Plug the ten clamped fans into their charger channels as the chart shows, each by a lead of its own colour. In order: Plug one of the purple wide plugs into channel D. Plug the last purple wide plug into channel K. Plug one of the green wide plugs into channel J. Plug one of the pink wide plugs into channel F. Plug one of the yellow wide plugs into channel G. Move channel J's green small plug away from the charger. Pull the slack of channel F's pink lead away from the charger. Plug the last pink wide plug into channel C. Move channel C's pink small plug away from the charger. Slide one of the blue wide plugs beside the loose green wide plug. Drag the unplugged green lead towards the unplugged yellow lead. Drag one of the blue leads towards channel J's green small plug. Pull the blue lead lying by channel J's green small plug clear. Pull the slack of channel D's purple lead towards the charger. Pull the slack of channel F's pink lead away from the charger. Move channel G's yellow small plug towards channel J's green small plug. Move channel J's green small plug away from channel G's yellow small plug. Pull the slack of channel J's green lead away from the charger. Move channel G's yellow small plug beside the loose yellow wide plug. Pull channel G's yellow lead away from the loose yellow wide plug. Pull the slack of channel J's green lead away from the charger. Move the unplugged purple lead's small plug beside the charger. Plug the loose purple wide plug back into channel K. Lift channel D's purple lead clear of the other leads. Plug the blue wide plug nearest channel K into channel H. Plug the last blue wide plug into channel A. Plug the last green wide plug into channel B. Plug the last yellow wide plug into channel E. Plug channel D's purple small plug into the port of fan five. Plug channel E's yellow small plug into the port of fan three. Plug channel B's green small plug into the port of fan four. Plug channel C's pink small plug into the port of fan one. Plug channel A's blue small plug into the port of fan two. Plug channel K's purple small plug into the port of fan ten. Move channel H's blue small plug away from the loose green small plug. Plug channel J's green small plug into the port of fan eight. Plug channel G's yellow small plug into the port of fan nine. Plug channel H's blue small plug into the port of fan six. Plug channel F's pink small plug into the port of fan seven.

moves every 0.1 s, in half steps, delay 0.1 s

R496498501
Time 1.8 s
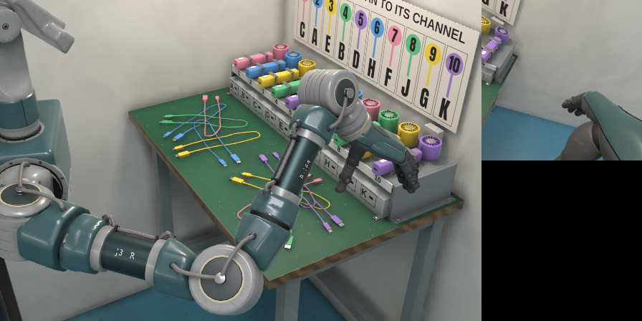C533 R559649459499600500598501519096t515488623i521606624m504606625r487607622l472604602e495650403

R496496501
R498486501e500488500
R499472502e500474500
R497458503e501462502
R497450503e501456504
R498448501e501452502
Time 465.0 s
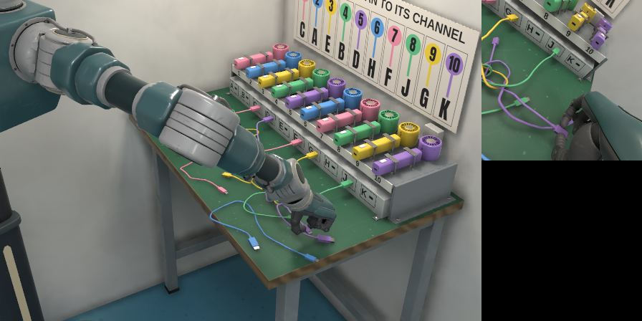C533 R539714503492600504585504552002t518534607i519557608m507545562r490542556l478541551e484609440

hold
hold
hold
hold
hold
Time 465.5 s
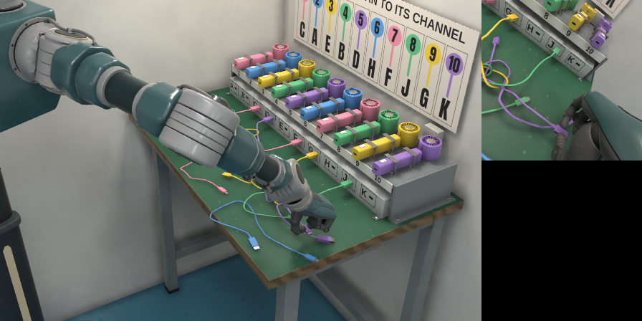C533 R539714503492600504585504552002t518534607i519557608m507545562r490542556l478541551e484609440

hold
hold
hold
hold
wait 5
R502498491502500501500
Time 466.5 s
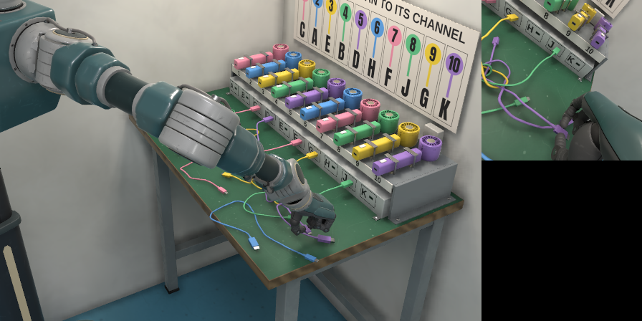C533 R539714503492600504585504552002t518534607i519557608m507545562r490542556l478541551e484609440

R507496481507502504500
R509496474508502506500
R511494476509502503500
R511494476509502503500
R511494476509504503500
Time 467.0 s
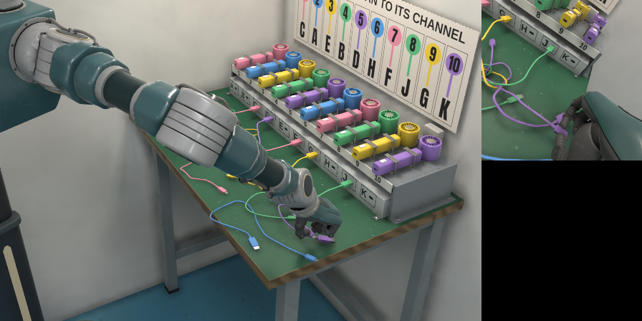C533 R541714499489599509586505551002t518534607i519557608m507545562r490542556l478541551e483608439

R510496478507504504500
R509496481507502504500e565418591
R509494481508500506500e565420591
R511492476511500507500e568420594
R516494470516500510500e563434583
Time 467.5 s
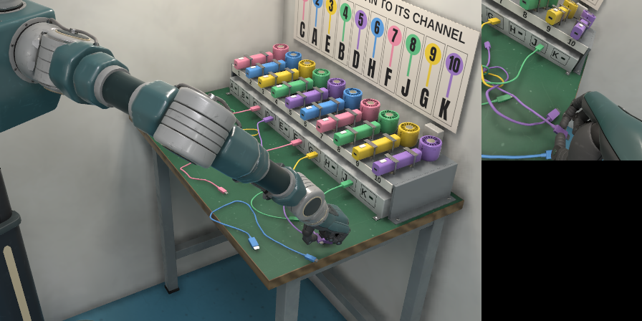C533 R544713494488598514587504549001t518534607i519557608m507545562r490542556l478541551e483607439

R519494473520498511500e556452573
R520494475e552458570
R519496473e552458568
Re552458568
Re552458568
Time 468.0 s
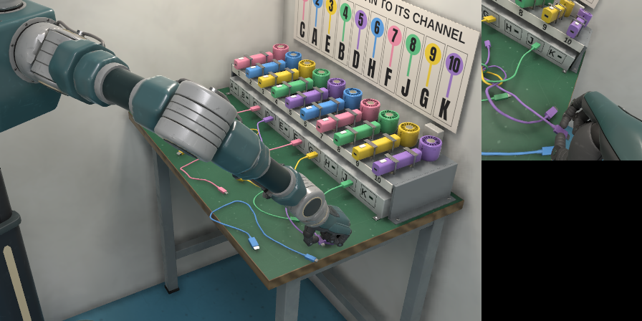C533 R545712492488598514588504547001t518534607i519557608m507545562r490542556l478541551e483605439

Re552456568
Re552456568
Re552456568
hold
hold
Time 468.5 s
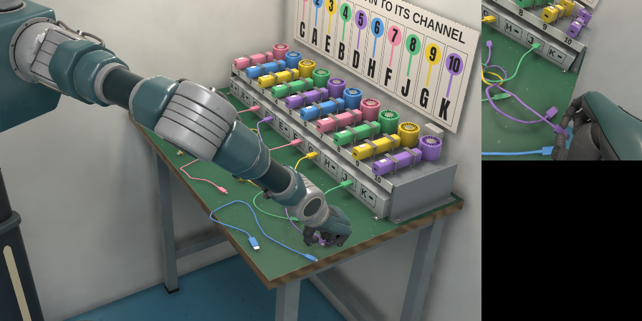C533 R545712492488598514588504547001t518534607i519557608m507545562r490542556l478541551e483605439

Re392684426
Re409660442
Re433638464
Re456620484
Re474592497
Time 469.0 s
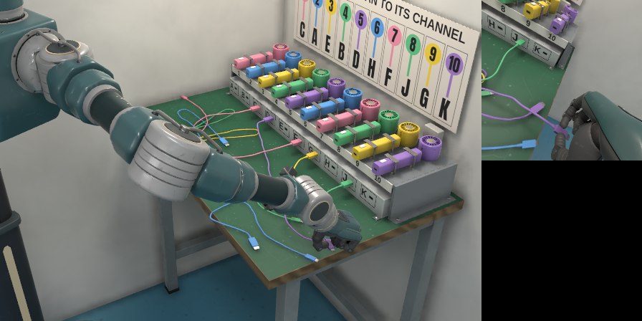C533 R549709485490598514590503543002t518534607i519557608m507545562r490542556l478541551e472618429

Re489556503
Re497520503
Re499506502
Re499506502
Re499506502
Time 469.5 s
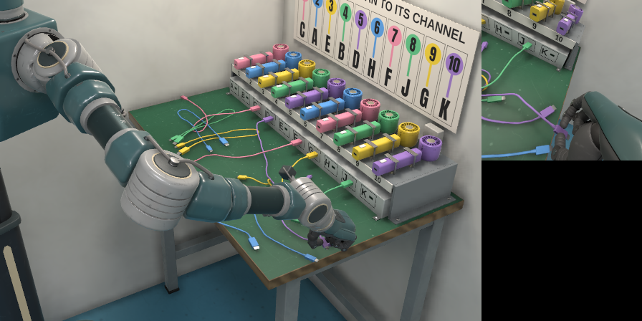C533 R546712490486597518590505543002t518534607i519557608m507545562r490542556l478541551e469629429

R503498497507492502500e558396533
R504496501497498497500e580362551
R502494501488504495500e638274617
R495508512484506496500
R484542536485506498500e633356627
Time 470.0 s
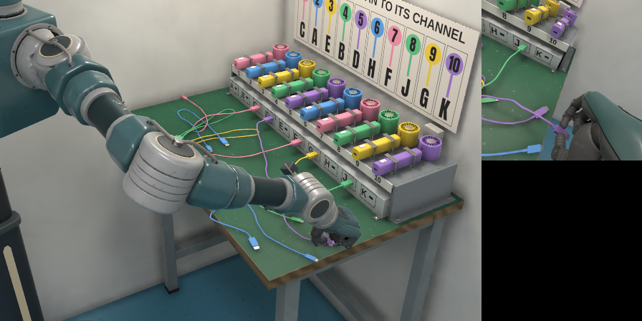C533 R549706486489598516591504542002t518534607i519557608m507545562r490542556l478541551e472617429

R474570566485504500500e620410620
R462580589487502504500e609442611
R448586606490502507500e594474595
R441590608490502507500
R438588600484510503500
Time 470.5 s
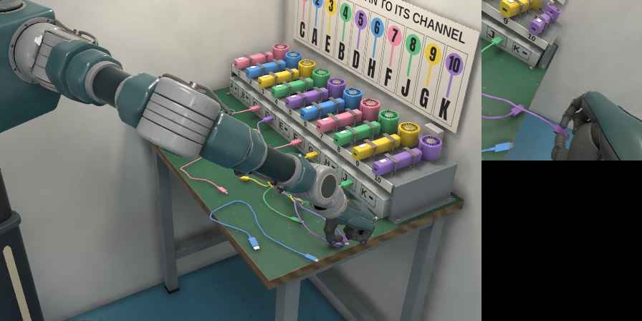C533 R555700479497600504593502535001t518534607i519557608m507545562r490542556l478541551e479600435

R448572583478516496500
R473544563474516489500
R504510541477508486500
R524498530485494492500
R523506535491484497500
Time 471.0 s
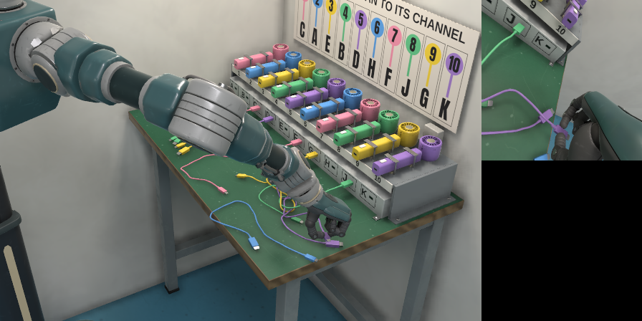C533 R549711494499599488596504528001t518535607i519557608m507545562r490542556l478541551e487607444

R526508536494480495500
R524506537495478497500
R523508535495478497500
R522510531498480499500
R516516524500482500500
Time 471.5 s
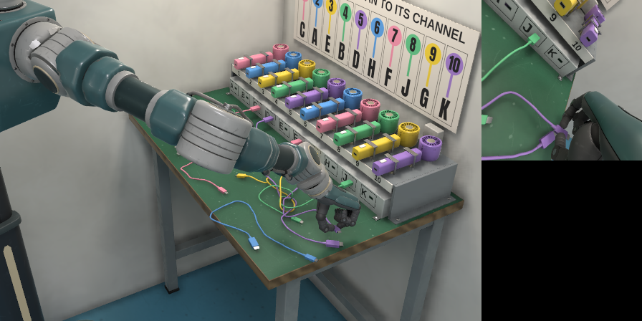C533 R556713503505598481590504543001t518535606i519557608m507545562r490542556l478541551e489618448

R512516519502482501500
R509520516504482501500
R508516512504484501500
R502510508
hold
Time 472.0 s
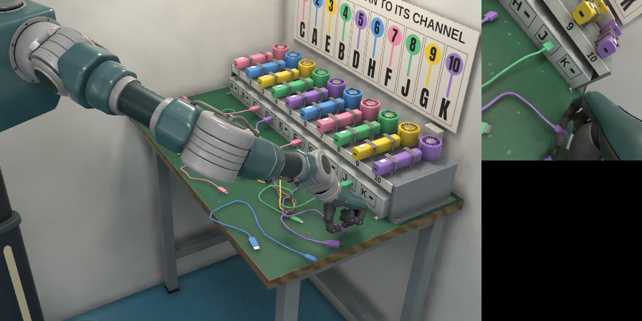C533 R560718509507598483582504557001t518534606i519557608m507545562r490542556l478541551e491624451

hold
hold
hold
R499500511499486496500
R503500524496472495500
R504500532494466495500
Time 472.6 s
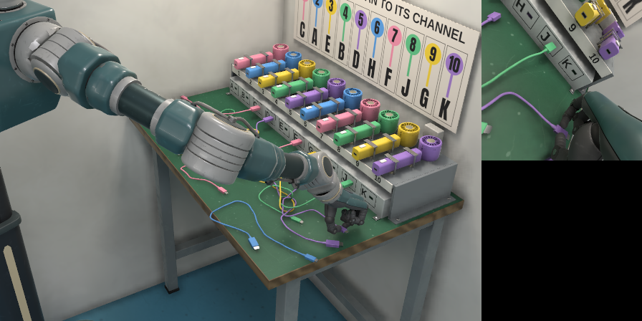C533 R561719510508598484580504560001t518534606i519557608m507545562r490542556l478541551e491625452

R503498530494468495500
R502498520497476497500
R500500513499484496500
R498500509499490498500
R494502516500490500500e511494515
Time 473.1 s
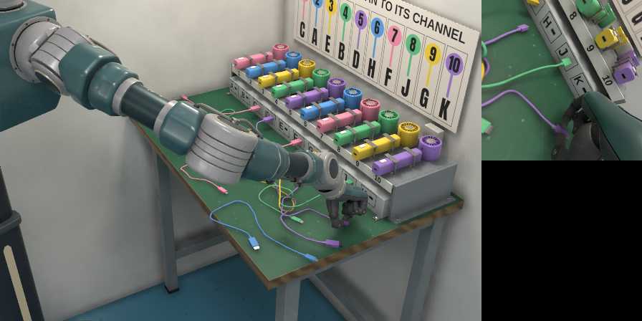C533 R562719516515597483564504577001t518534606i519557608m507545562r490542556l478541551e492627454

R494502516500490500500e520478523
R498498509498490499500e523466527
R495504506498492499500e521466529
R492510507500492500500e523470535
R497508503500494500500e522466537
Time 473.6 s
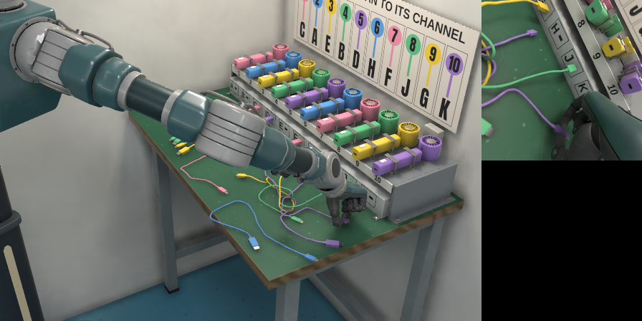C533 R563720519517597483557504582001t518534606i519557608m507545562r490542556l478541551e496621460

R504502493499496498500e518472530
R502504491e511482522
R494508494
hold
hold
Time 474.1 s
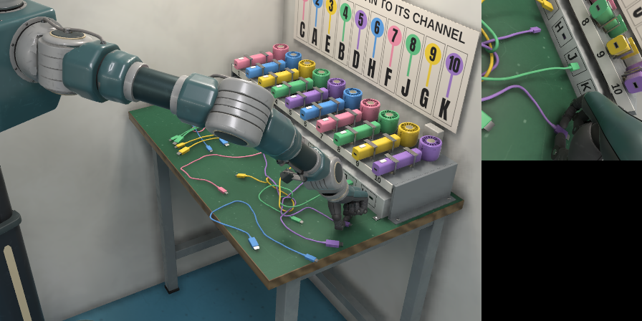C533 R564722518518597484554504584001t518534606i519557608m507545562r490542556l478541551e499616466

hold
hold
Rt500507497i501493496r500501499
Rt500502499i500497499r500501500
Rt500499500i500501500r500499500
Rt500498500r500499500
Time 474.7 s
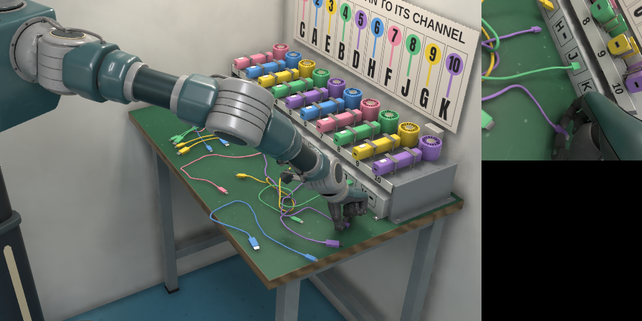C533 R564722518518597484554504584002t518534607i519557608m507545562r490543556l478541551e499616466

Rt500498500i500502500
Rt500497501i500503500
Rt500495500i499507500m500500502r500500502l500499501
Rt500496500m500499506r500499504l501498503
Rt500498499i499504499m500498507l500498505
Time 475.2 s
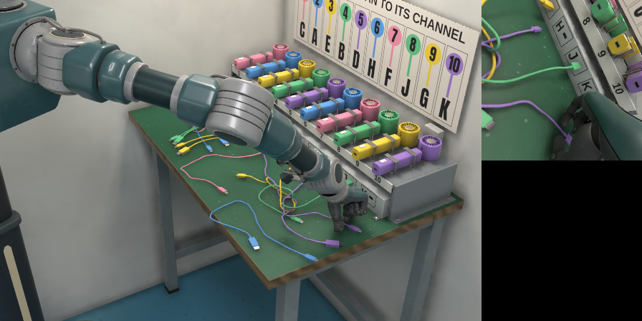C533 R564723518518597484554504584010t518529607i518563608m507545564r490542557l478541552e499616466

Rm500499507r500499506
R494496502m499500506
R494480500500502500500r500500504l501500502
R492460494501508502500
R483440484503526503500r500500502l500500502
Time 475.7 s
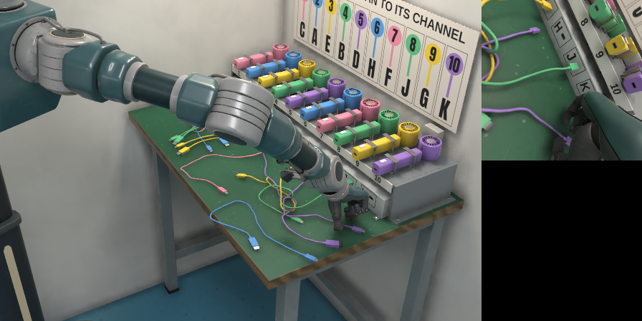C533 R564720518518597484555504584012t518528606i518566608m506543573r490540564l479539557e499616465

R475430474504544505500l500500502
R478442475506556505500m500500501
R484470482508562506500
R490494488510566505500
R493500492510566505500
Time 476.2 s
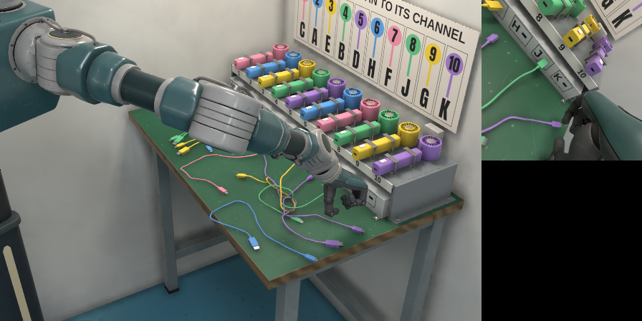C533 R559708512506598484584504553012t518528606i518566608m506543574r490540566l479539559e494612454

R491500492509566503500
R489498491511566501500
R489498491511566501500
R489498491511566501500
R489498493510566499500
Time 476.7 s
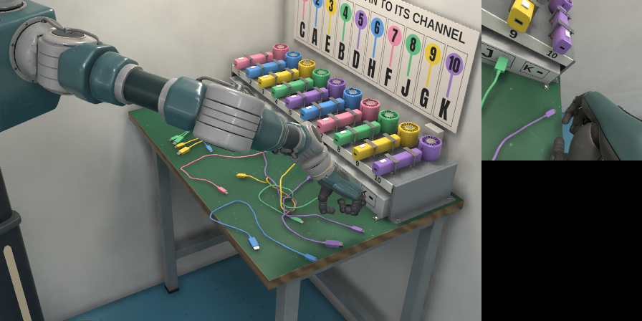C533 R557709510497600493600503498012t518528606i518566608m506543574r490540566l479539559e495613456

R489498493510566497500
R489500493509566495500
R491500492509564495500
R489500493509564495500
R489498493508566493500
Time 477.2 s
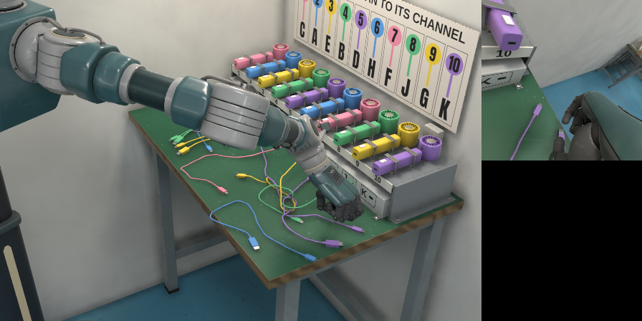C533 R556709509498600503585503448012t518528606i518566608m506543574r490540566l479539559e497615461

R489498493506566492500
R489498493506566492500
R489498493505564490500
R489500493503564491500
R491500492502566491500e511508536
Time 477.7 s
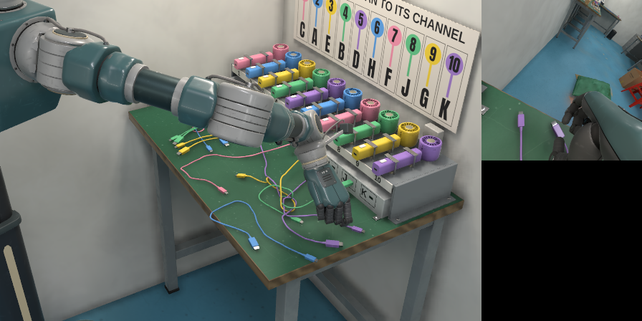C533 R554709507510599507538503408012t518528606i518566608m506543574r490540566l479539559e500618467

R492500494501566489500
R485520484501562489500
R472548471500556492500
R474548470498540494500
R487522485
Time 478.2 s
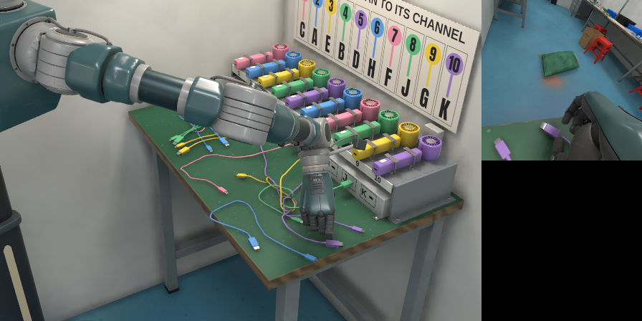C533 R551715502520598499485502401012t518528606i518566608m506543574r490540566l479539559e502622475

hold
hold
hold
R502516501502494499500
R507532502502490499500
R504534501
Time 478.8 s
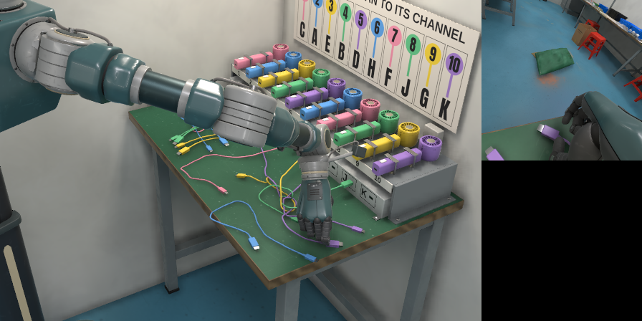C533 R551717502521598499483503402012t518528606i518566608m506543574r490540566l479539559e502624476

R500522500
R498514501
R498510499
R498506499
hold
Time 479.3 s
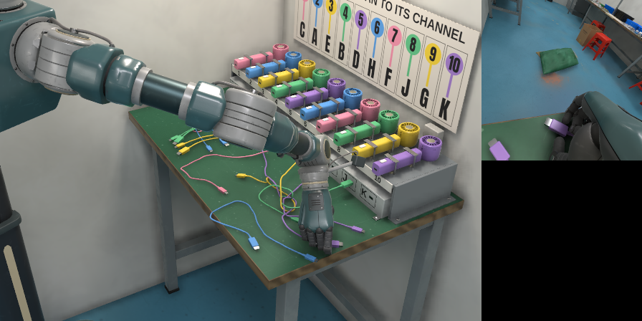C533 R552723502521598500486503401011t518528606i518565607m506543574r490540566l479539559e502627478

hold
Rt500505500i500496501
hold
hold
Rt500502500i501496501
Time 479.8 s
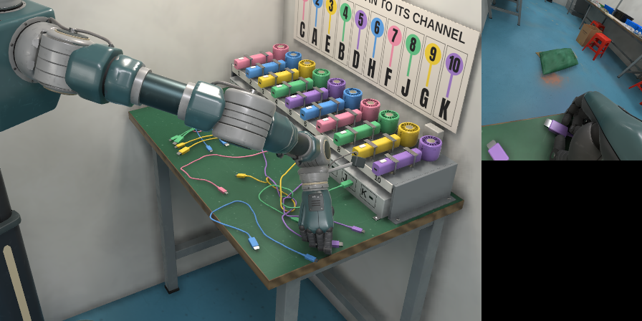C533 R552724501521598500485503401006t518532606i518563607m506543574r490540566l479539559e501627478

Rt500502500
Rt500497500i500500501
Rt500505497i500494497m500500498r500500499l500500499
Rt501513493i502488493m500500497r500500497l500500498
Rt502519490i503483490m500500497l501500497
Rm500500497r500500497
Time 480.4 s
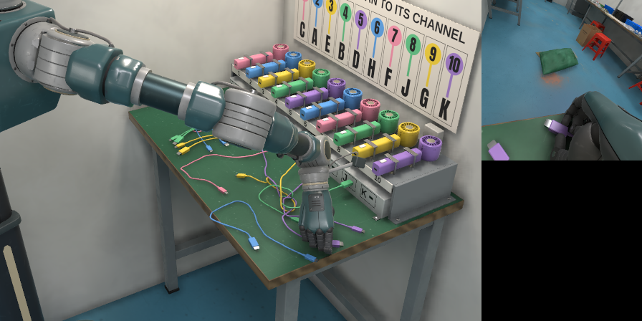C533 R552724501521598500485503401004t518533605i518560606m506543573r490540566l479539559e502627479

R496498501t502519490i503482490m500500497r500500497l501501497
R498490501m500500497
R498482501m500500497r500500497l500500498
R498476501t502517490i503483490m500500497r500500497l500500498
R499462511500494500500t501513493i503487493m500500497l500500498
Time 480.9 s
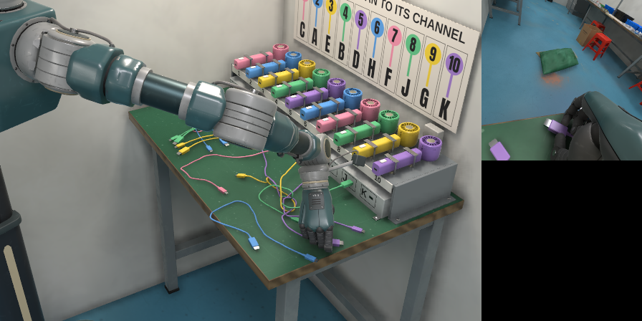C533 R552722502521598500486503401003t518534606i518560607m506543568r491540561l479540554e502626478

R507442529500484500500t500508495i502492495m500500497r500501497l500501498
R510442539500476500500i500492496m501500497
R510464533498470501500m500501498r499501498l500501499
R508488525498464501500t501509495i501491495r499501499l500501499
R506498521498462499500t500508496i501492496m500502499
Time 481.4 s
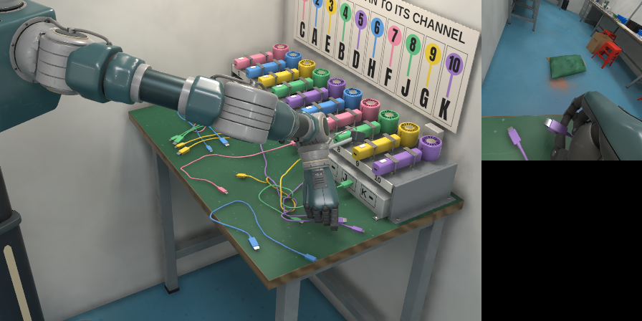C533 R553712508521598502498503400003t518533606i519560607m507543563r491541557l479541552e502622476

R504498520498462499500r500502499
R504498522498462499500i501492496
R505500524498462501500
R508502527498464501500
R514510533498470499500e503500518
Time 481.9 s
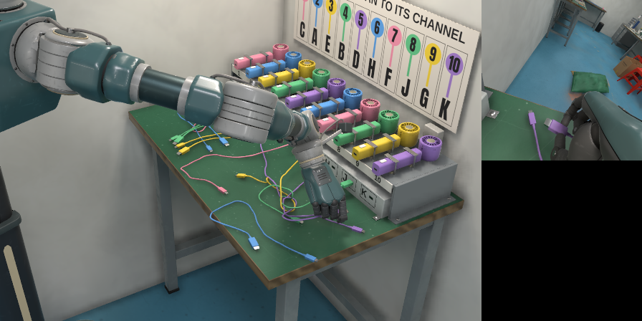C533 R556712514518598507534501406004t518533606i518560607m507545562r490543556l478541551e502621475

R526518544499480498500e510510545
R527518542500488500500
R515510523500496500500
Rt501510495i502490495
Rt501508496i502492496
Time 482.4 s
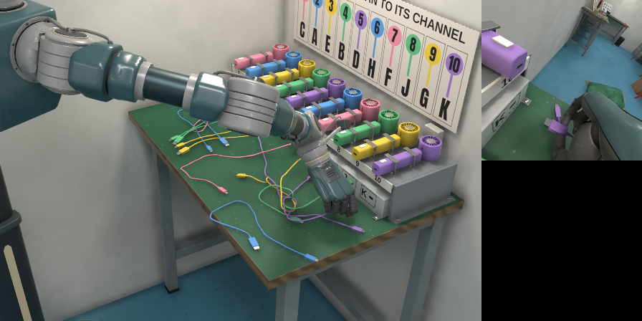C533 R561715523517598509549500413004t518533606i518560607m507545562r490543556l478541551e503623482

hold
Rt500508496
R501500502
R517500514498500501500
R535500525496500501500
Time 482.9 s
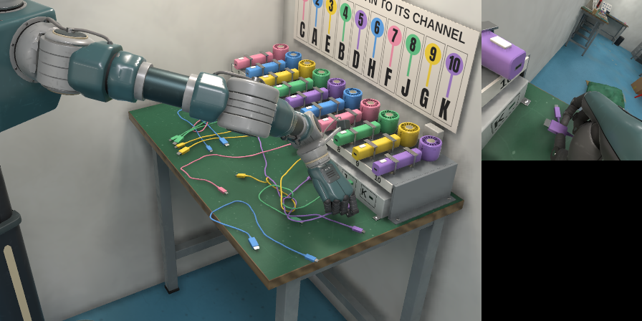C533 R561715523517598509549500413004t518533606i519560608m507545562r490543556l478541551e503623482

R547500532496500501500
R547500530496500501500
R534498521
R519498513t501510495i501490494
R508496506t501508496i501492495
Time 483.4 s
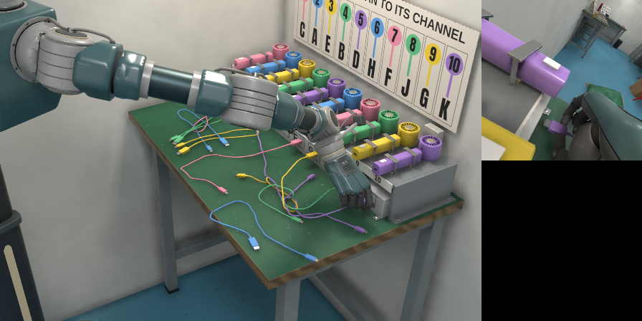C533 R572716529516599506549498413004t518533606i519560608m507545562r490543556l478541551e504626495

R504496505
R503498503
R502498501
R502498501
R503496503t501510495i501490494
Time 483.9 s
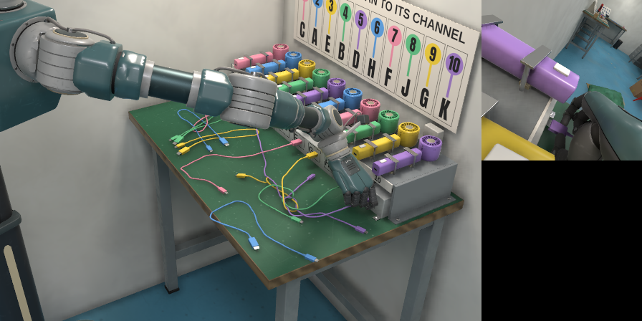C533 R574716530516599506549498413004t518533606i519560607m507545562r490543556l478541551e503627497

R504498505t502512494i502488493
Rt502514493i502486492
Rt502516491i503484490
Rt503518490i503482489
Rt504519489i504482488
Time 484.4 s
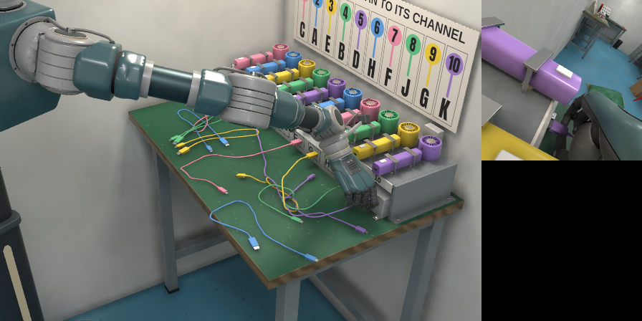C533 R575716530516598506549498413004t517534606i518560607m507545562r490543556l478541551e503628498

Rt504520489i503480487
hold
hold
hold
hold
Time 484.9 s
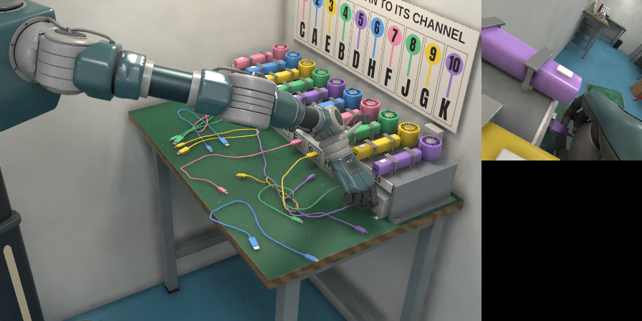C533 R575716531516598506549498413004t517534606i518560607m507545562r490543556l478541551e503628498

R502496499498500499500
hold
R503496503502500501500
R502494508507500504500
R506494506502500501500
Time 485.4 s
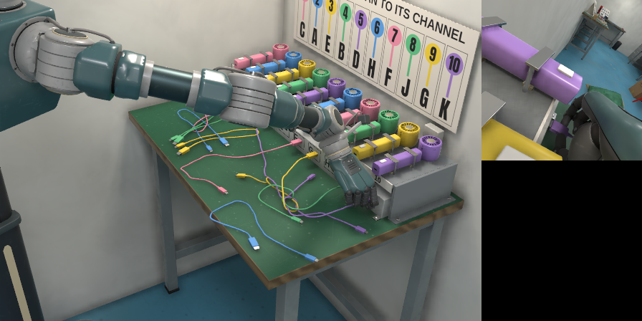C533 R575716531516599506549497413003t517534606i518559607m507545562r490543556l478541551e503628499

R508494506497500497500
R508496506494500495500
R509496508
hold
hold
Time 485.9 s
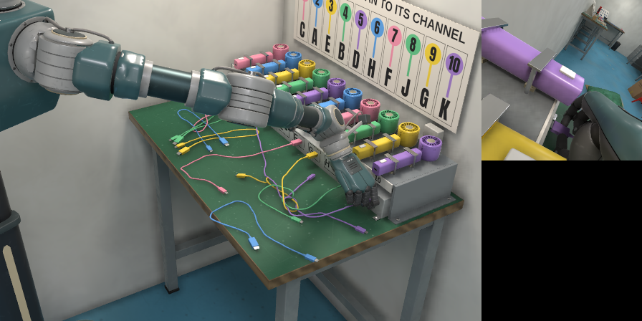C533 R575716531517599504548496413003t515534606i518559608m507545562r490543556l478541551e503629500

hold
R501496504
R496496501
R494496500
R489496499
